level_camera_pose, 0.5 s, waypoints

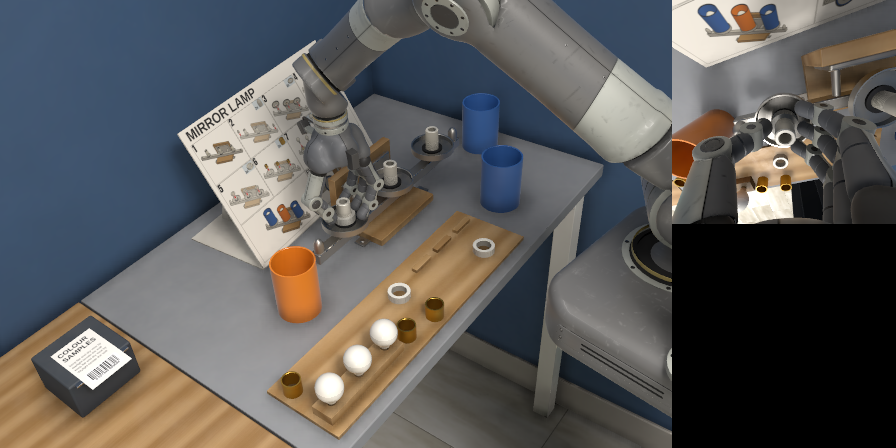R -64 832 1098, 2 100 1, 83 -3 56, 33, tips 0 -28 176, 30 22 177, 0 29 178, -30 21 177. Base. Camera 948, -6 62 78, 100 9 0
R484708524502600501583497556033t500500500i500500500m500500500r500500500 B500500500

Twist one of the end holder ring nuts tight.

R485708525503600498593497464018t500505499i500501501m500493498r500501500
